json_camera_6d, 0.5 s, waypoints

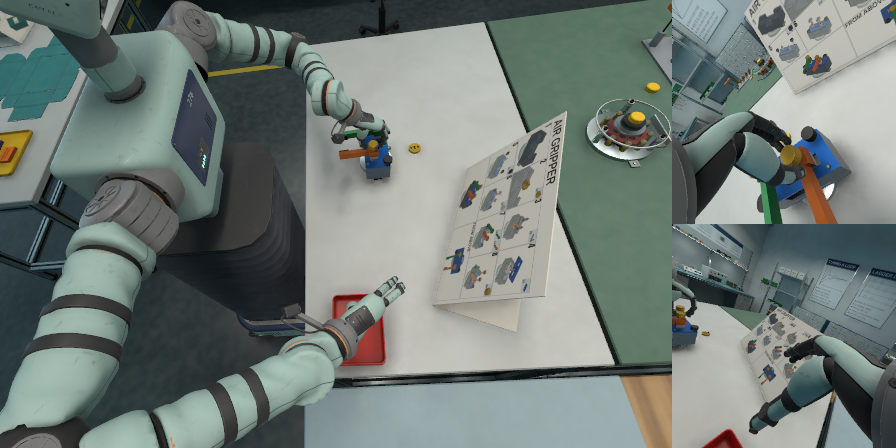R 68 132 634, 22 -7 97, 83 -52 -23, 81, tips 13 -10 103, 18 89 104, 3 90 105. L 99 -214 917, 11 45 89, -97 23 0, 32, tips 13 -17 105, 18 -62 106, 3 -61 105. Base. Camera 1714, -12 -45 -88
{"right": {"position": [0.068, 0.132, 0.634], "rotation": [-0.518, -0.853, 0.053, 0.825, -0.516, -0.229], "gripper": 0.081, "thumb": [0.013, -0.010, 0.103], "index": [0.018, 0.089, 0.104], "middle": [0.003, 0.090, 0.105]}, "left": {"position": [0.099, -0.214, 0.917], "rotation": [0.200, 0.864, -0.463, -0.974, 0.227, 0.002], "gripper": 0.032, "thumb": [0.013, -0.017, 0.105], "index": [0.018, -0.062, 0.106], "middle": [0.003, -0.061, 0.105]}, "base": [0.000, 0.000, 0.000]}

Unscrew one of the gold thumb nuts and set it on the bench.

{"right": {"position": [0.068, 0.130, 0.635], "rotation": [-0.518, -0.853, 0.055, 0.826, -0.516, -0.229], "gripper": 0.081, "thumb": [0.013, -0.010, 0.103], "index": [0.018, 0.089, 0.104], "middle": [0.003, 0.090, 0.105]}, "left": {"position": [0.098, -0.215, 0.919], "rotation": [-0.766, 0.607, -0.213, -0.633, -0.654, 0.414], "gripper": 0.031, "thumb": [0.013, -0.017, 0.105], "index": [0.018, -0.062, 0.105], "middle": [0.003, -0.062, 0.106]}, "base": [0.000, 0.000, 0.000]}
